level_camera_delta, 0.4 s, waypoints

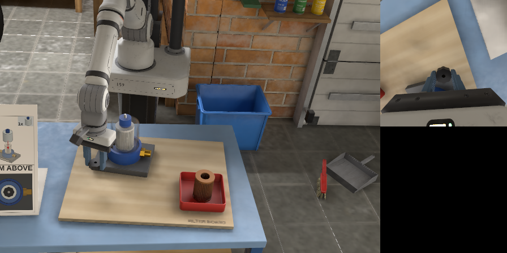R -190 895 1009, 0 100 -1, -95 0 30, 36. Base. Camera 972, 6 59 81, 100 -10 0

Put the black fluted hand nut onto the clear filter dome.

R534374544500494500465
